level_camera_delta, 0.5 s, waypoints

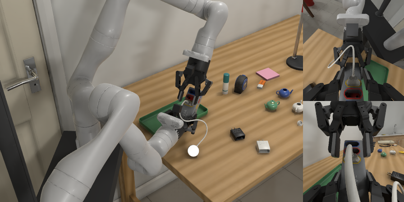R 94 867 1133, 47 9 88, 87 9 -48, 51. L 101 798 1140, -31 85 -42, -88 -9 46, 44. Camera 973, -2 58 82, 100 4 0

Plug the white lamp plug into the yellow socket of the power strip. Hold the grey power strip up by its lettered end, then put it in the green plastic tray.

R489500527483501507490 L521471505500500500500
